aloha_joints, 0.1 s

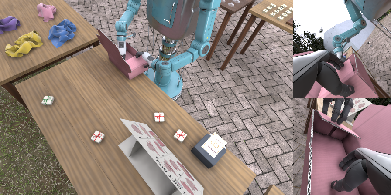R joints 18 12 -37 94 23 -61 -9, 429 -42 797, 0 0 -100, 70 71 0, 44, tips 15 14 125, 21 74 125, 4 72 125. L joints 9 16 -6 89 89 -80 -85, 381 102 864, 6 -58 -81, -8 81 -59, 63, tips 15 -8 124, 21 -86 126, 4 -86 125. Torso joints 368. Base. Camera 920 717 1669, -39 -39 -83, -75 65 4
[0.158, 0.277, -0.107, 1.552, 1.547, -1.394, -1.487, 0.65, 0.015, -0.008, 0.124, 0.021, -0.086, 0.126, 0.004, -0.086, 0.125, 0.311, 0.215, -0.638, 1.649, 0.409, -1.065, -0.165, 0.46, 0.015, 0.014, 0.125, 0.021, 0.074, 0.125, 0.004, 0.072, 0.125, 0.368, 0.000, 0.000, 0.000]

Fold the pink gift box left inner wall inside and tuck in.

[0.192, 0.299, -0.199, 1.617, 1.381, -1.363, -1.359, 0.46, 0.015, -0.014, 0.124, 0.021, -0.084, 0.126, 0.004, -0.085, 0.125, 0.300, 0.218, -0.641, 1.614, 0.415, -1.020, -0.184, 0.24, 0.015, 0.034, 0.123, 0.021, 0.069, 0.125, 0.004, 0.072, 0.125, 0.367, 0.000, 0.000, 0.000]
